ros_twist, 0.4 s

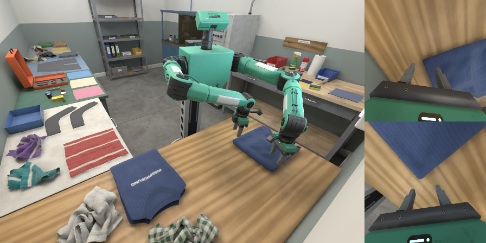R 499 30 948, -4 2 -100, 97 -26 -4, 54. L 738 94 949, -3 3 -100, -97 25 3, 54. Base. Camera 1111 -555 1555, -76 29 -58, 34 94 3

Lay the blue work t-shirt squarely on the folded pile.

right_twist: {linear: {x: -0.001, y: 0.016, z: -0.028}, angular: {x: 0.02, y: 0.04, z: -0.69}}
right_gripper: {position: 0.054}
left_twist: {linear: {x: -0.010, y: 0.011, z: -0.031}, angular: {x: 0.01, y: 0.05, z: -0.70}}
left_gripper: {position: 0.054}
cmd_vel: {linear: {x: 0.000, y: 0.000}, angular: {z: 0.000}}
